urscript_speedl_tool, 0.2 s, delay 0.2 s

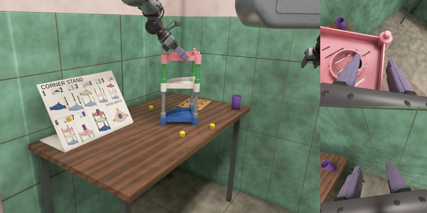R 748 207 1332, 14 62 78, 98 0 -18, 48. L 123 168 1324, 73 68 1, 0 2 -100, 55. Base. Camera 1245, 0 31 95, 100 -1 0

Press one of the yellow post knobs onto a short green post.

speedl(in_tool([0.000, 0.000, 0.000, 0.00, 0.00, 0.00]), a=5) # right
rq_move(124) # right
speedl(in_tool([0.064, 0.001, -0.060, 0.00, 0.00, 0.00]), a=5) # left
rq_move(107) # left
set_base([0.000, 0.000, 0.00])
